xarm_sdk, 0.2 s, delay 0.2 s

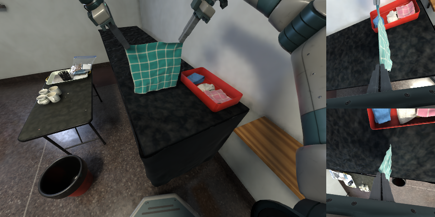R 784 -167 341, 19 47 -86, -97 -6 -24, 1. L 723 100 341, 34 -36 -87, -93 -29 -25, 2. Base. Head -6 46. Camera 137 -8 523, 69 -7 -72, -10 -100 0
right.set_servo_cartesian([783.8, -167.0, 340.6, -164.5, 26.4, -79.6])
right.set_gripper_position(9)
left.set_servo_cartesian([723.4, 100.2, 340.6, -164.1, -25.4, -79.8])
left.set_gripper_position(14)
base.move(0.0, 0.0, 0.0)
head.move(-5.7, 45.8)

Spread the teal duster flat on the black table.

right.set_servo_cartesian([797.1, -169.6, 325.8, -163.0, 26.1, -76.9])
right.set_gripper_position(0)
left.set_servo_cartesian([733.2, 99.4, 325.7, -162.7, -25.4, -76.9])
left.set_gripper_position(0)
base.move(0.1, -0.1, 0.0)
